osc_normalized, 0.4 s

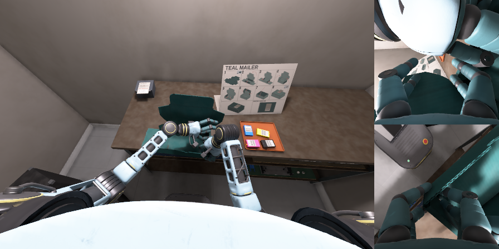R 360 -80 831, -1 23 -97, 69 70 16, 3, tips 20 -16 128, 19 3 123, -19 14 128, -19 -11 126. L 451 -102 916, 21 -93 -28, -7 28 -96, 62, tips 19 36 131, 19 -42 131, -19 -42 131, -19 36 131. Base. Head 4 56. Camera 119 6 1454, 56 3 -83, 6 -100 0

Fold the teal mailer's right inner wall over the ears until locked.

[-0.002, 0.000, 0.001, 0.000, 0.000, 0.000, 1.00, 0.000, 0.000, 0.000, 0.000, 0.000, 0.000, 0.000, -0.002, -0.008, 0.000, -0.002, 0.006, 0.000, 0.000, 0.000, 0.000, 0.000, 0.000, -0.52, -0.006, 0.040, -0.006, 0.000, 0.000, 0.000, 0.000, 0.000, 0.000, 0.000, 0.040, -0.006, 0.000, 0.000, 0.000, 0.000, 0.000]
